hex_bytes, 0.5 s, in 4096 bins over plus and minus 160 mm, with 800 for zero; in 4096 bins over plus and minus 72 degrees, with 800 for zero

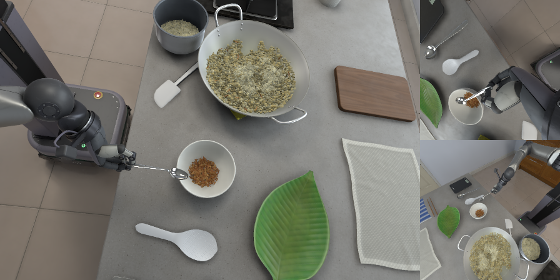R -76 542 148, 93 34 -16, -37 90 -22, 0, tips 14 32 90, 16 42 91, 5 38 53, -8 36 48. Camera 682, 14 92 36, 99 -15 0

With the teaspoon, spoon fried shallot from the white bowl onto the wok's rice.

7056E196C6408426C0FFF800800800800800800800800800800800800
